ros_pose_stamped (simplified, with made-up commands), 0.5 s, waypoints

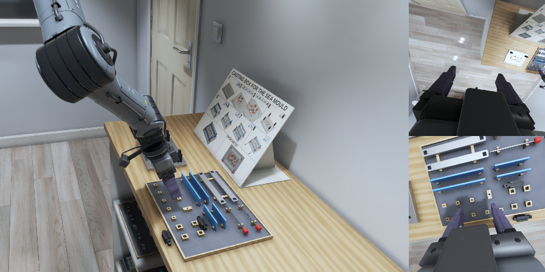R 304 -335 72, 35 -1 -93, -2 -100 0, 64. L 440 374 555, 0 0 -100, 0 -100 0, 94. Base. Camera -6 -1152 665, 39 81 -44, 91 -40 8
right_pose: {position: {x: 0.3035, y: -0.3348, z: 0.0721}, orientation: {x: 0.984, y: -0.011, z: 0.180, w: 0.003}}
right_gripper: {position: 0.0636}
left_pose: {position: {x: 0.4401, y: 0.3738, z: 0.5546}, orientation: {x: 1.000, y: 0.000, z: 0.000, w: 0.001}}
left_gripper: {position: 0.0940}
base: {forward: 0.0000, left: 0.0000, turn_left: 0.000}

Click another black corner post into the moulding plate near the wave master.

right_pose: {position: {x: 0.2464, y: -0.4607, z: 0.0455}, orientation: {x: 1.000, y: -0.006, z: 0.002, w: 0.000}}
left_pose: {position: {x: 0.4402, y: 0.3739, z: 0.5544}, orientation: {x: 1.000, y: 0.000, z: 0.000, w: 0.000}}
